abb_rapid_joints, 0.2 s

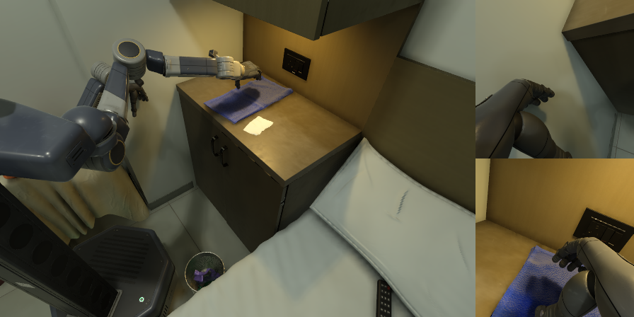R joints 2 110 113 66 -63 -39 -47, 671 -520 879, 47 3 -88, 69 -64 34, 71, tips 15 4 124, 21 90 125, 4 90 125, -12 90 122, -28 91 109. L joints -38 53 -1 81 -22 -103 28, 530 -74 799, 0 0 -100, -100 0 0, 96, tips 15 12 123, 21 -106 124, 4 -106 125, -13 -107 122, -28 -104 102. Torso joints 358. Camera -321 -631 1417, 69 10 -72, 14 -99 0
T_ROB_R: MoveAbsJ [1.8,110.3,113.1,66.4,-62.5,-38.6,-47.3], vmax, fine, tool0;
T_ROB_R: g_MoveTo 70.8;
T_ROB_R: Set_thumb [15.2,4.2,124.3];
T_ROB_R: Set_index [21.1,90.2,125.3];
T_ROB_R: Set_middle [3.9,89.7,125.2];
T_ROB_R: Set_ring [-12.5,90.3,121.8];
T_ROB_R: Set_little [-27.7,90.8,108.7];
T_ROB_L: MoveAbsJ [-38.1,53.2,-1.2,81.5,-22.1,-103.2,28.0], vmax, fine, tool0;
T_ROB_L: g_MoveTo 96.0;
T_ROB_L: Set_thumb [15.1,12.2,123.0];
T_ROB_L: Set_index [21.0,-105.8,124.2];
T_ROB_L: Set_middle [4.0,-106.3,125.3];
T_ROB_L: Set_ring [-12.5,-106.8,121.6];
T_ROB_L: Set_little [-27.9,-104.0,102.4];
Set_torso [357.6];

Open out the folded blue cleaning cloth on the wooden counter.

T_ROB_R: MoveAbsJ [0.3,111.0,107.4,70.7,-68.7,-48.7,-36.4], vmax, fine, tool0;
T_ROB_R: g_MoveTo 82.8;
T_ROB_R: Set_thumb [15.2,-0.8,124.3];
T_ROB_R: Set_index [21.1,94.2,125.3];
T_ROB_R: Set_middle [3.9,93.7,125.2];
T_ROB_R: Set_ring [-12.5,94.3,121.8];
T_ROB_R: Set_little [-27.7,95.8,106.7];
T_ROB_L: Set_thumb [15.0,12.0,123.1];
T_ROB_L: Set_index [21.1,-105.6,124.2];
T_ROB_L: Set_middle [4.0,-106.2,125.3];
T_ROB_L: Set_ring [-12.6,-106.9,121.5];
T_ROB_L: Set_little [-28.4,-104.7,102.2];
